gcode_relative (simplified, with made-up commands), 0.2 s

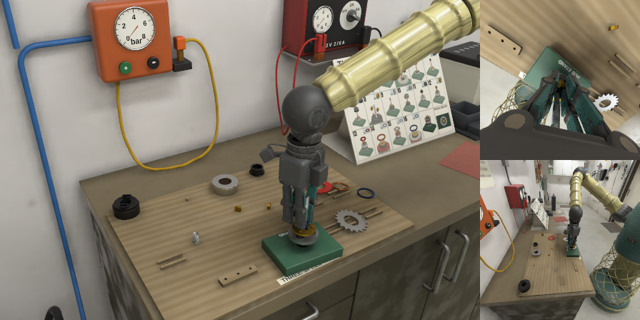R 608 -196 99, -1 0 -100, -4 -100 0, 15. Camera 251 449 654, 53 -68 -51, -78 -62 1

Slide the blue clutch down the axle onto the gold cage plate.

G91 G1 X0.1 Y0.2 Z-0.2 A-0.2 B-0.2 C0.0 S30.1
